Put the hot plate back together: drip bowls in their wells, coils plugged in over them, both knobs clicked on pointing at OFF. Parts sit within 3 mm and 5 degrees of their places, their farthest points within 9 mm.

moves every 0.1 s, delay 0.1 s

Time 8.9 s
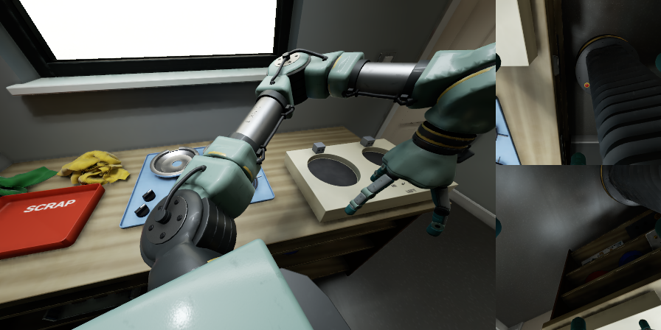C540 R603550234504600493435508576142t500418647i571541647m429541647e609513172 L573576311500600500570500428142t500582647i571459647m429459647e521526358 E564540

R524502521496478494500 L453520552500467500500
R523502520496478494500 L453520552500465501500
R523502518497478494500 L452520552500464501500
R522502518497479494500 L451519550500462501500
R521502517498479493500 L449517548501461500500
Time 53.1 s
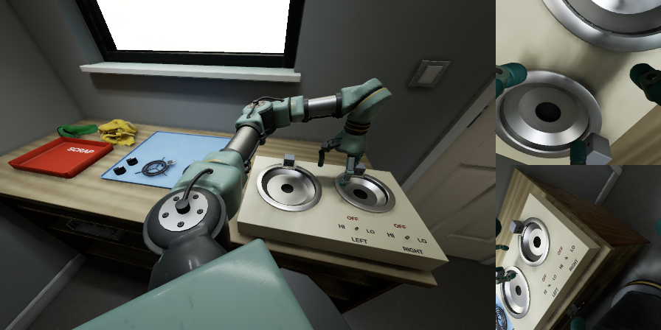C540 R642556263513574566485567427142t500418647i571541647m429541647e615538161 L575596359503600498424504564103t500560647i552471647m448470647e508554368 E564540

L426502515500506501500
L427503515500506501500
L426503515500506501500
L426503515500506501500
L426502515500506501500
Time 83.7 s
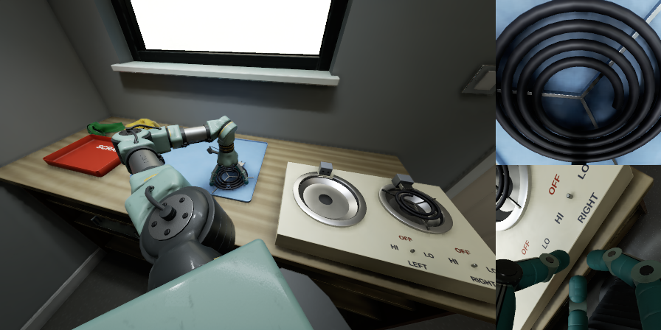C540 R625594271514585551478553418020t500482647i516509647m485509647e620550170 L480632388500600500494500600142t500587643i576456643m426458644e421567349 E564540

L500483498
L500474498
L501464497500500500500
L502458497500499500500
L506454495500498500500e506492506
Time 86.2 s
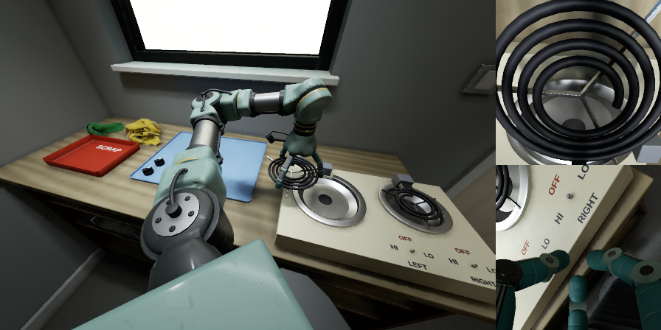C540 R625594271514585551478553418020t500482647i516509647m485509647e619550170 L541595354500600500470500595142t500588643i576457643m426458644e474549372 E564540

L541502476500497499500
L541505476500497499500
L540507478
L536511480
L530516484
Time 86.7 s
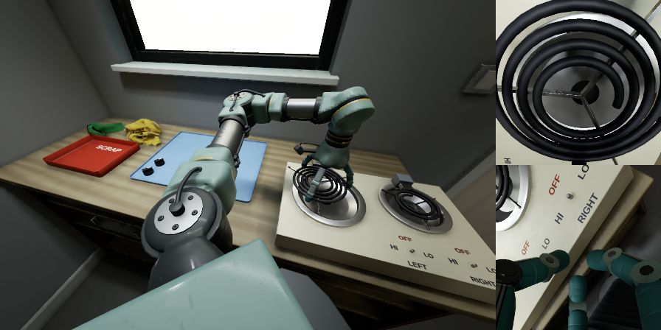C540 R625594271514585551478553418020t500482647i516509647m485509647e619550170 L561597344500600500465500594142t500588643i576457643m426458644e496550371 E564540

L519519490500499500500
L510519496
L503514499
L500509500
L499504499
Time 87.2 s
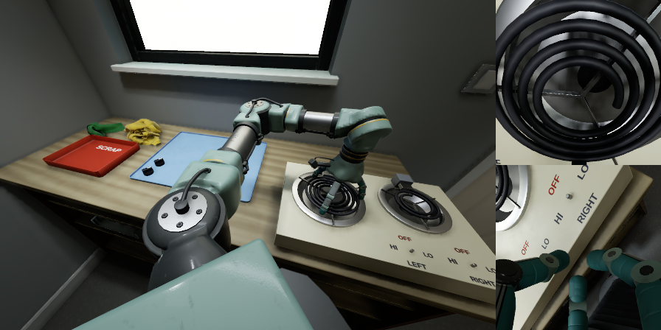C540 R625595271514585551478553418020t500482647i516509647m485509647e619550170 L570606340500600500464500593142t500588643i576457643m426458644e505555369 E564540

L499500499
hold
Lt500482506i479515507m519511506
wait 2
L499500498
L498502498
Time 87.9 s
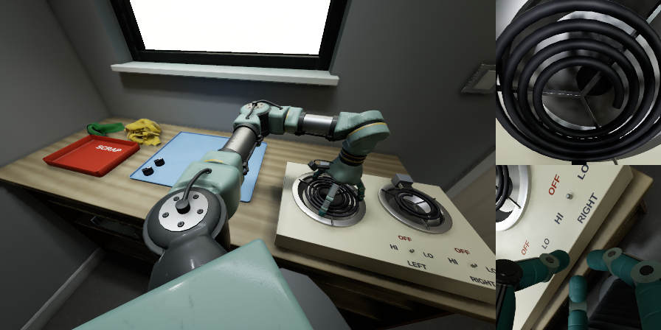C540 R625594271514585551478553418020t500482647i516509647m485509647e619550170 L570608341500600500464500593142t500588643i576457643m426458644e505556369 E564540

L498503499
L499501502
L500500504501501499500
L501498505
L501498505
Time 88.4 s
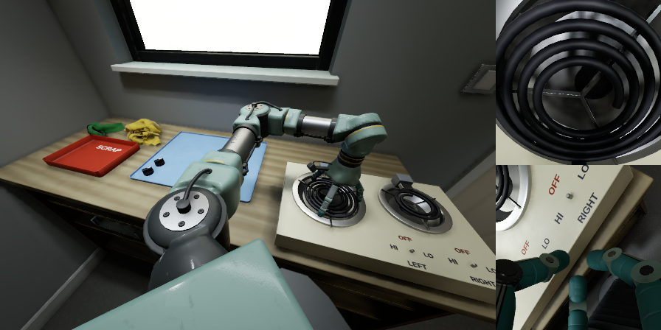C540 R625594271514585551478553418020t500482647i516509647m485509647e619550170 L570610341500600500465500593142t500588643i576457643m426458644e505557369 E564540

L501497505
L501497506
L501497505
L501497505
L501497503
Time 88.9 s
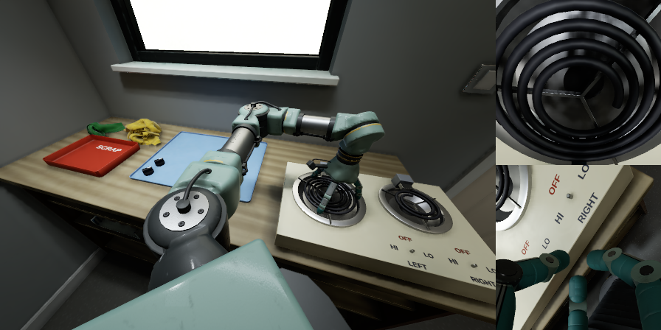C540 R625594271514585551478553418020t500482647i516509647m485509647e619550170 L571610344501600500465500594142t500588643i576457643m426458644e504557369 E564540

hold
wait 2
Lt501482506i478515508m517511506
L500498499t501484505i481513507m515509505
R495499502 L500498498t500494503i492505504m506504503
R490500506 Lt500501500i501500500m499500500
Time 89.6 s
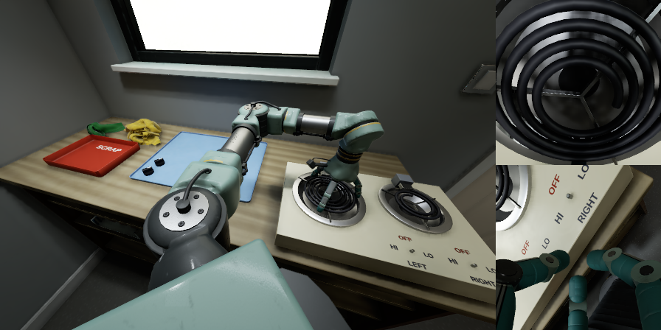C540 R625594271514585551478553418020t500482647i516509647m485509647e619550170 L571610346501600501464500593142t500588643i576457643m426458644e504556370 E564540

R480501513 Lt500502499i502499499m499499499
R471503520 L499497498t500502498i503499498m498498498
R463504526 L498494498t500503497i503499497m497498497
R460504529 L498489498t500508494i506496494m493496495
R458504530 L498484499499502500500t500506495i504497496m493496495
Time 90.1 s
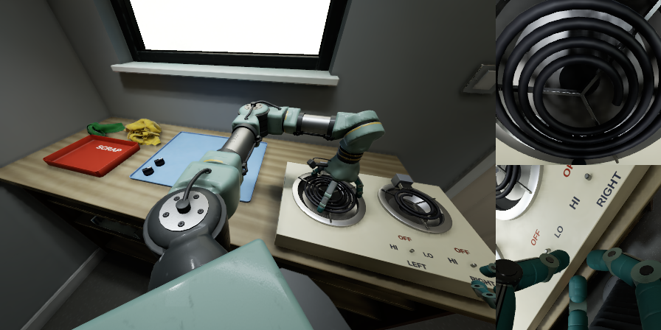C540 R615596278514585551478553418020t500482647i516509647m485509647e620550179 L571609345501600501465499594142t500591641i579455641m424457643e504556370 E564540

R458504530 L499480499499505500500t500504497m495496496
R458505530 L500480505498512500500t500501500m497498498
R458505529 L501482511496520499500i501499500
R458505529 L502488519495526499500
R458504529 L503493524494529500500
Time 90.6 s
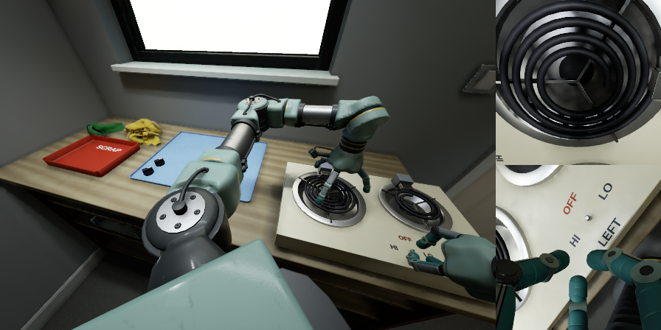C540 R596598292515585551478553418020t500482647i516509647m485509647e619550199 L571602347501600498478502598142t500597637i584452637m417452638e504552370 E564540

R459504530 L504497527495529500500
R459504530 L504499526495527501500
R459505529501500501500 L503504521497521501500
R459505529 L502509513498513500500
R461506530 L501513506499506500500
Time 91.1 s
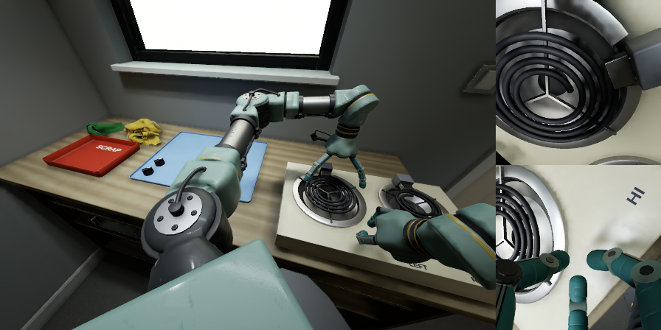C540 R577601306514585551478553418020t500482647i516509647m485509647e612550221 L573601359498599489520511597142t500597637i584452637m416452637e504549369 E564540

R464507532 L500513501500502500500
R475509530 L499509499
R488511526
R498509519
R501507513
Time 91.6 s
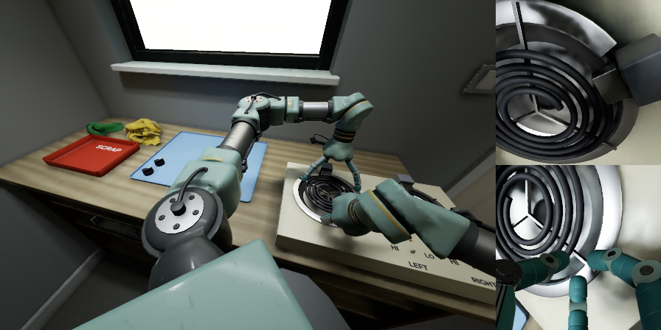C540 R564606321514585551477553418020t500482647i516509647m485509647e602553238 L574607361497599489526512596142t500597637i584452637m416452637e505551369 E564540

R502503507 L500498496
R501501504 L499498494
R501499505 L497498492
R501498506 L496498490
R502498508 L496498488t500499500
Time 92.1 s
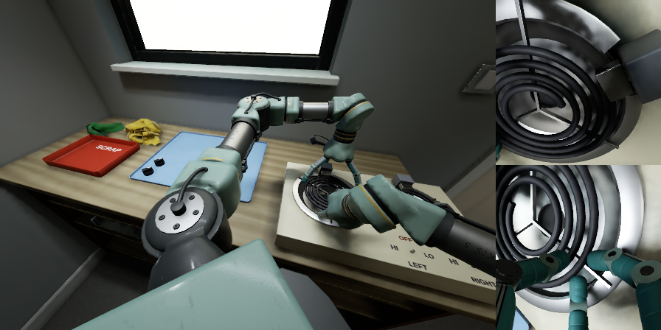C540 R564608326514585551477553418020t500482647i516510647m485509647e600555241 L573606359497599489526512596142t500597637i584452637m416452637e504551369 E564540

R503498510 L496499487
R504498511i499495499m500495499 L496499486t500494504
R504498510 L495498485t500490507
R503499509i498492499m501493499 L496498487t500486509
R503499508i499488499m502492499 Lt500482512
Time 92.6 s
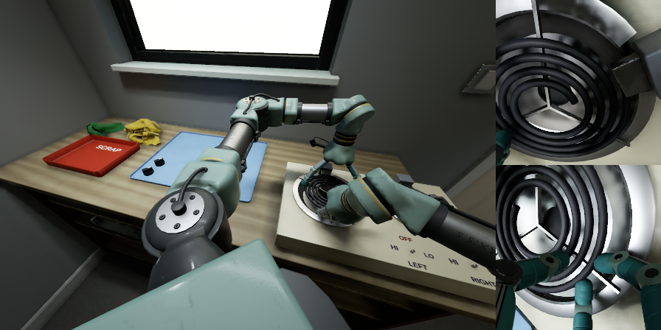C540 R565608328513586550477552418027t500482647i516517647m484516647e599555243 L572606356498599489526511596142t500608629i584452637m416452637e503552369 E564540

Ri499486499m501488499 Lt500478514
Ri499485498m501486499 Lt500475515
Ri498483498m501485499 Lt500472516
Ri498482497m501484498 Lt500470516
R503499505i498481497m501483498 L499499498t500467517
R502499503i497480497m501482497 L502499508t500465517
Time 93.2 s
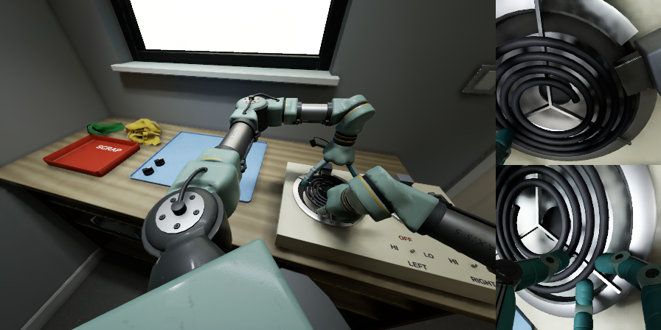C540 R565608329513586549477551417026t500482647i516517647m484516647e599555243 L572606356498599490526510596142t500608630i584452637m416452637e503552370 E564540

R501499501i496482497m503483497 L503499512t500464517
R500499498i497482496m503483497 L503501511t500469513
R500499496i498482496m503484497 L502502507t500475509
R500498494i498483496m503485496 L501502503t500482506
R500495493i498486496m503488496 L499500499t500488504
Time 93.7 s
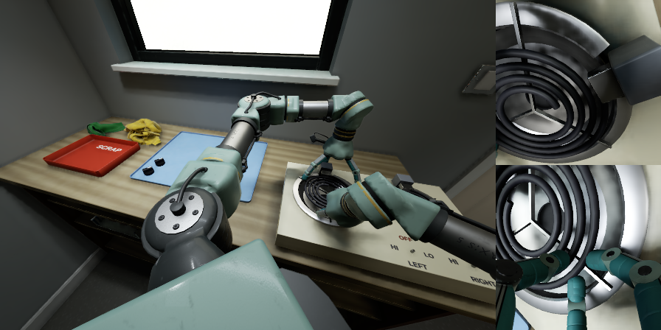C540 R564609326513585550477552418019t500482647i515507647m483506647e600555242 L574606363498600490526510596142t500583643i584452637m416452637e505551369 E564540

R500492493 L498497496t500494503
R499488492i499491496m503491496 L498493495t500498502
R497485489m503492496 L498489494t500501500
R496480483i499492496m505495496 L498482494t500504499
R494481478i500503500m502505500 L499474496t500506497
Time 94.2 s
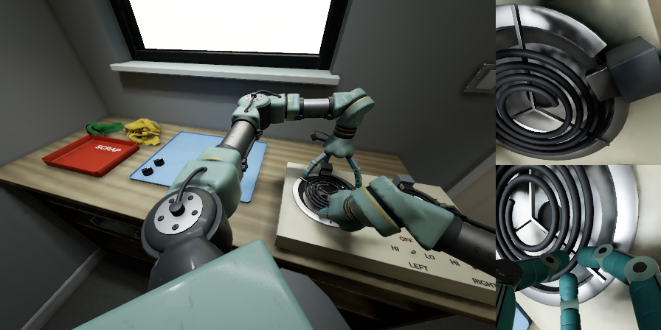C540 R563606322514585551477553418016t500482647i514497644m485497644e601554239 L574604362497599489526511596142t500584644i584452637m416452637e504550368 E564540

R494483480i502510503m499510503 L499474497t500506497
R495487485i502511503m498510503 L499480499t500509495
R497493491i501508502m498507502 L499489499t500508496
Lt500506497
hold
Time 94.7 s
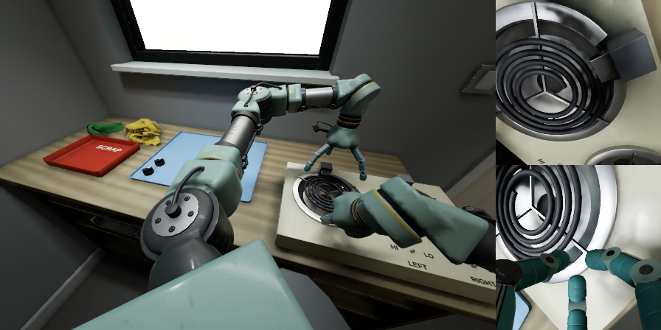C540 R562600317514585552477553418019t500482647i515508646m485508646e603549237 L574595362497599489526512596142t500595638i584452637m416452637e505545368 E564540

hold
hold
hold
hold
R504496495t500493500i507504500m494504500
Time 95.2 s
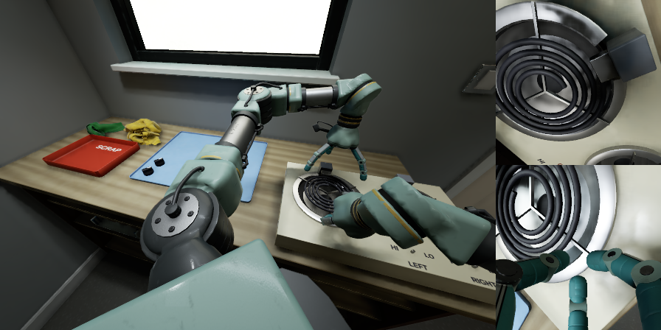C540 R562600316514585551477553418019t500482647i515509646m484509646e603549237 L574595362497599489526512596142t500596638i584452637m416452637e505545368 E564540

R511493490t500485500i514508500m487508500 L500498498
R522489483t500478500i520512500m480512500 L500498493502502501500
R532485476501500499500t500474500i523513500m477513500 L500498485504504502500
R541482469502500499500t500473500i524514500m476514500 L501498474509509504500
R546479465t500473500i525514500m476514500 L501498466513513506500
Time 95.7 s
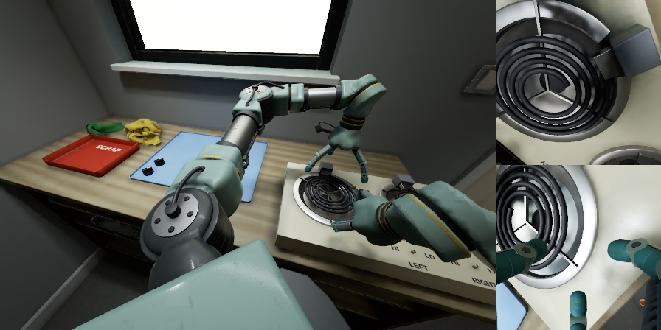C540 R571596310514584552478554419071t500455647i537521646m463521647e608547229 L574595359495600492529509595142t500596638i584452637m416452637e506544367 E564540

R549478463502500500500t500475500i525514500m475514500 L501497461517517508500
R550477462502500499500t500474499i523513499m477513499 L500498460519518508500
R550477463503500499500t500484499i515509499 L500499461519517507500
R549477464503500499500 L499501463516515505500
R549478464503500499500i502501500 L499507471511511503500
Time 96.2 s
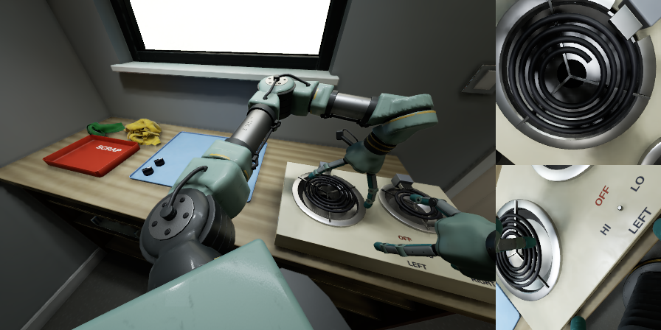C540 R594587294515582555478557421142t500419647i570541646m430540646e617544203 L574595344485596522553489584142t500596638i584452637m417452637e518537363 E564540

R549478464502500499500 L499515479506506501500
R550478464503500499500 L499521489503502501500
R550478464503500499500 L498523496501501500500
R550478464503500499500 L498519500
R549477464503500499500 L498514501
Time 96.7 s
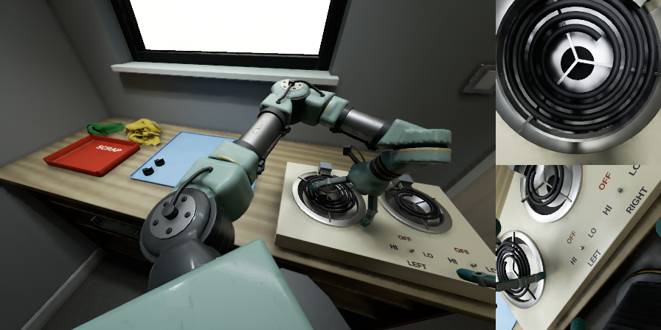C540 R618577278516579559479561424142t500418646i571541646m429541646e619544178 L574603337486594531560483578142t500596638i584452637m417452637e525538359 E564540

R549477464 L498506502
R549477464502501499500 L497502504
R549478464503501499500 L496499505
R549478464 L496499506
R549478464502500499500
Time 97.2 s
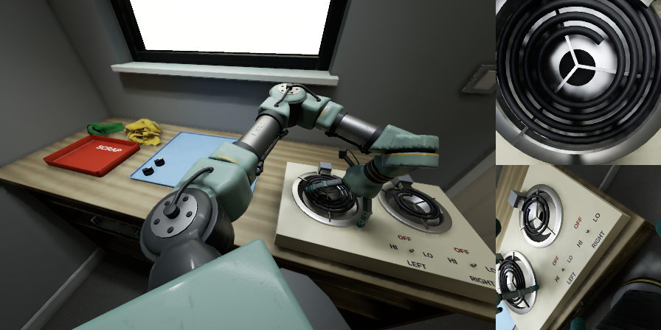C540 R641567262517576562479565426142t500418646i571541646m429541646e616544161 L573606339486594531560483578142t500596638i584452637m416452637e524541360 E564540

R548478465502500499500
R545480468502500499500
R539482472 L499498499
R528486479501500499500 L500493497
R518490486 L500487495
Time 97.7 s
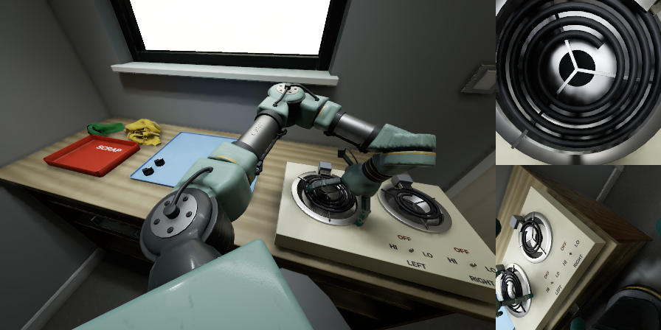C540 R663558247517574565480567428142t500418646i571541646m429541646e614541156 L573606340486594531560483578142t500596638i584452637m416452637e523541361 E564540

R508494493 L500477496
R502496497 L499470497
L499471499
L499477499
L498487500
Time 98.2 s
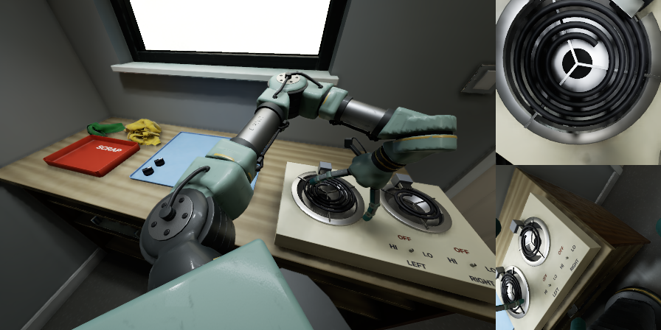C540 R666556245517574565480567429142t500418646i571541646m429541646e614540156 L574595338486594531560483578142t500596638i584452637m416452637e523535360 E564540

hold
hold
L499499500
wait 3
R498499500 L498499501
R498499501
hold
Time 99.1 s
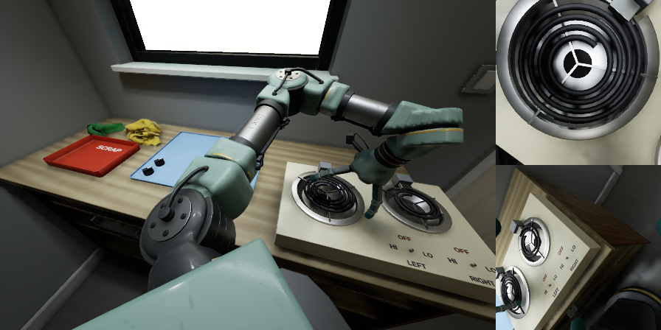C540 R666556245518574565480567429142t500418646i571541646m429541646e614540156 L573593338486594531560483578142t500596638i584452637m416452637e523533359 E564540

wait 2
R498498500 L498499500
hold
L495499502t500491506i491505506m507504506
L489499505500499500500t500487508i488506508m511506508
L479499510499497500500t500487508i489506508m511506508
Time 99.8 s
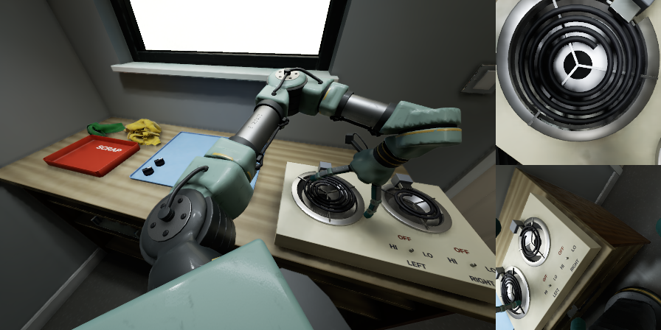C540 R666556245518574565480567429142t500418646i571541646m429541646e614540157 L573594339486594531560483578142t500595639i583453638m417453638e522533359 E564540

L467499515499496500500t500490504i491505505m512506505
L455500522498494499500t500493502i490506503m511506503
L444500528498492499500t500494500i490506501m509505501
L437500532498490499500t500496500i489506500m510506500
L434500532498489499500t500495500i490506500m509506500
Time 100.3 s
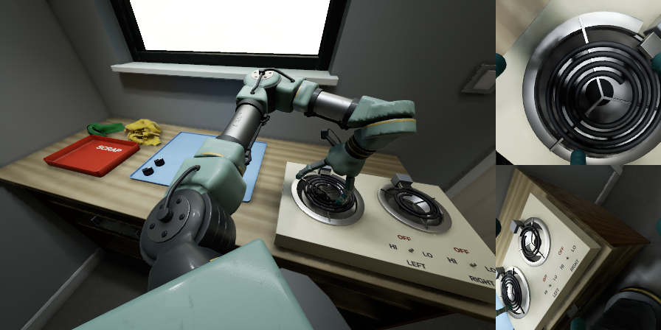C540 R666556245517574565480567429142t500418646i571541646m429541646e614540157 L557594347485595528553484583136t500578647i565462647m435462647e506534367 E564540

L434500532497488498500t500491500i490506500m509506500
L434500530497487498500t500491500i490506500m510506500
L433501529497487498500t500491500i490506500m510505500
L433502528497486498500t500492500i490506500m510505500
L432502527497485498500t500492500i490506500m510506500
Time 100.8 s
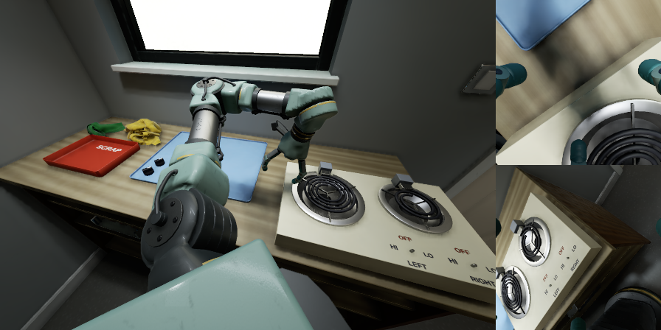C540 R666556245518574565480567429142t500418646i571541646m429541646e615540156 L527594361483596521536486592105t500566647i550471647m450471647e470542371 E564540

L431502525498484498500t500492500i490506500m510506500
L431504522498484498500t500491500i490506500m510506500
L431505521498484497500t500490500i490506500m510506500e441536473
L430504520498484497500t500490500i489506500m511506500e442521467
L428503519498483497500t500490500i489506500m511506500e442506462
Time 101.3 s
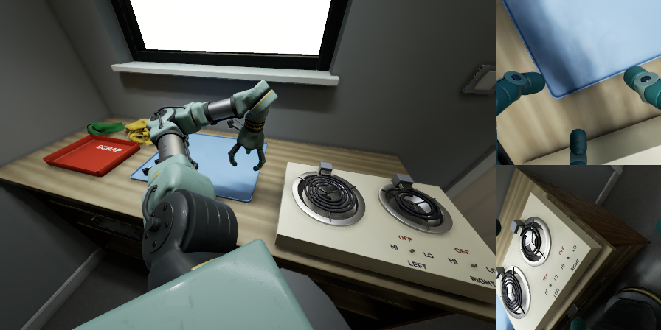C540 R667556245518574565480567429142t500418646i571541646m429541646e615540157 L496597372485598512511490599074t500552647i536480647m464479647e438561362 E564540

Re500498502 L428503517498483497500t500488500i489506500m511506500e445498458
L428505516499484497500t500488500i495503500m505503500e452493458
L429505515499484497500t500487500i496502500m505503500e455488456
L429506515499484497500t500487500e462483458
L429505515500484496500t500496499i493504498m507504498e468481461
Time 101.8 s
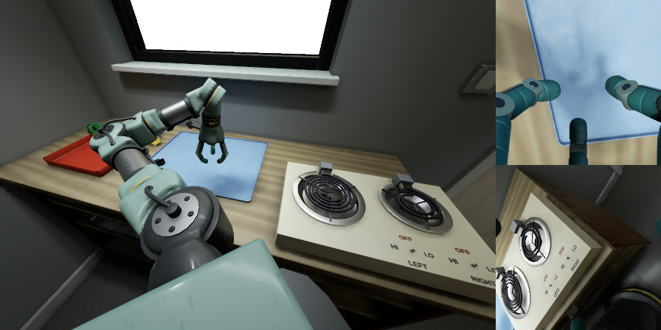C540 R667556245518574565480567429142t500418646i571541646m429541646e615539157 L463600381488599504485494599044t500535647i524486647m476486647e413561342 E564540

L429505515500485496500t500497500i499501500m501501500
L429506514500485496500t500497500m499500500
L429506514500486497500
L429506514500486497500e491502483
L429506514500487497500e495503491
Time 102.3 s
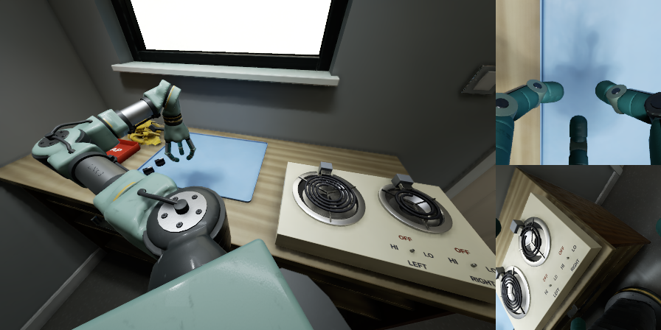C540 R667556246518574565480567429142t500418646i571541646m429541646e615540157 L431603388494600501461497592034t500526647i521488647m479488647e401556326 E564540

L429507514501488497500e498503497
L429506514501489498500e501499503
L434506512501491498500e504498509
L443505511501493499500e507498515
L455503509501495499500
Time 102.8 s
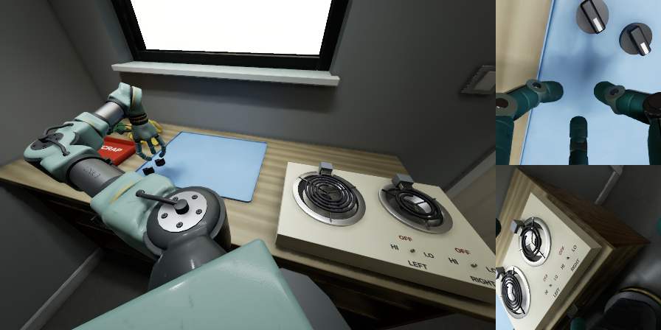C540 R667556246518574565480567428142t500418646i571541646m429541646e616540157 L398607395499600500444500583034t500525647i522488647m478488647e401556325 E564540

L469501506500497500500
L481500503500498500500
hold
hold
hold
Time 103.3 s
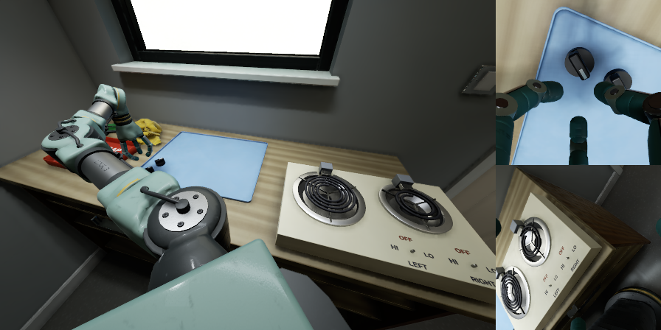C540 R667556245518574565480567428142t500418646i571541646m429541646e616540157 L384608398501600500439500579034t500525647i522488647m478488647e404555330 E564540

hold
hold
hold
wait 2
L500504498
L500512498
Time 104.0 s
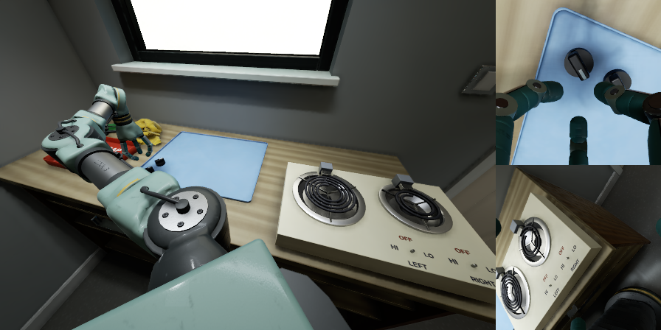C540 R667556245518574565480567428142t500418646i571541646m429541646e616540157 L384608398500600500439500579034t500525647i522488647m478488647e404555330 E564540

L499525497500501501500
L499535498
L499540498
L499537498e502526501
L499528498e503523500
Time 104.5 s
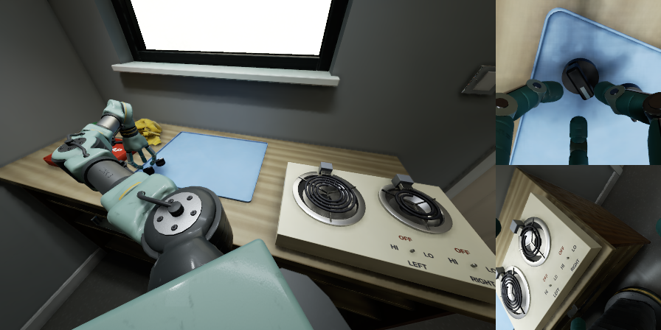C540 R667556245518574565480567428142t500418646i571541646m429541646e616540157 L384622397500600500440500580034t500525647i522488647m478488647e404563330 E564540

L500518498e502515502
L500507499
hold
L500499498
hold
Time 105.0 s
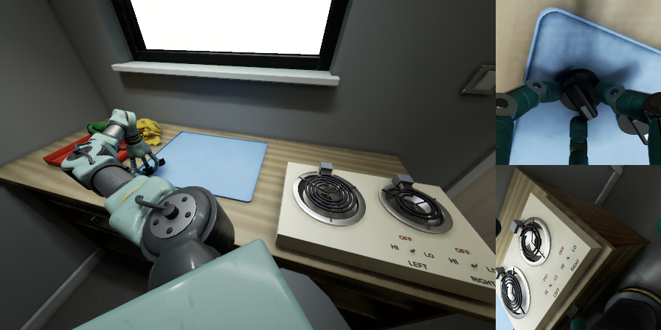C540 R667556245518574565480567428142t500418646i571541646m429541646e616540157 L384629397499600500440500580034t500525647i522488647m478488647e405569330 E564540

hold
L498500499t500495500i496502500m504502500
L498501499500501499500t500494500i495503500m505502500
Lt500494500m505502500
L499500498t500495500i499500500m505503500
Lt500499500i498501499m501501499
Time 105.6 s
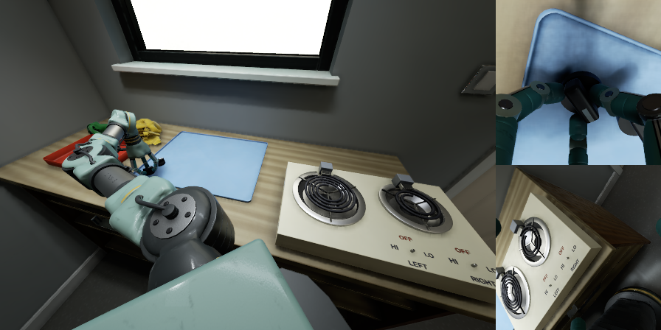C540 R667556245518574565480567428142t500418646i571541646m429541646e615540157 L384629397500600500441500581026t500520647i519489647m482489647e405569330 E564540

Lt500487493i482510490m517510490
Lt500475485i467519476m531519476
Lt500467477i459524463m541524463
Lt500468478
hold
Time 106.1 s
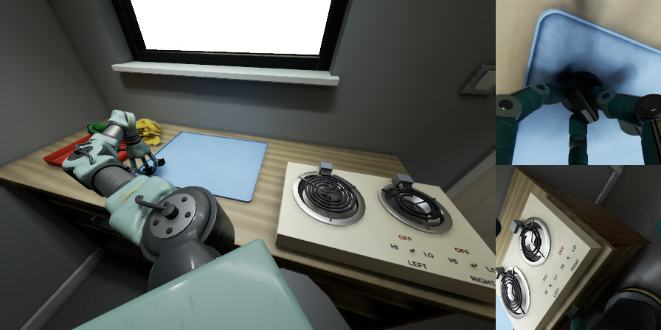C540 R667556246518574565480567429142t500418646i571541646m429541646e615540157 L384629397500600500441500581023t500516645i518489647m482489647e405569330 E564540

Lt500471480
hold
Li471523471m528523472
L499497499i475523474m523523476
L500490499
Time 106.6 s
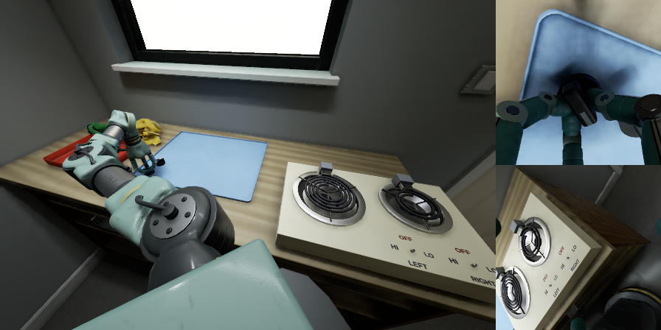C540 R667556246518574565480567428142t500418646i571541646m429541646e616540157 L384630397500600500441500581009t500514644i506490642m495489642e405569330 E564540

L500481498i475524475m523524476
L501468498500499500500
L503455497i476525474
L512444496500498500500e494468495
L523439493500497500500t500471480i477526474m522525476e493469491
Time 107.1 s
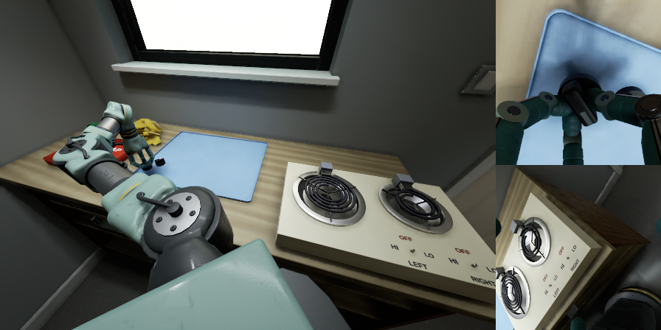C540 R667556245518574565480567428142t500418646i571541646m429541646e616540157 L384620397500600500440500580009t500515644i505490642m495490642e404562329 E564540

L539444489500497500500
L552453486500496500500
L562469484500496499500t500470479i478526475m521524477
L568480483500495499500
L570489482499495499500
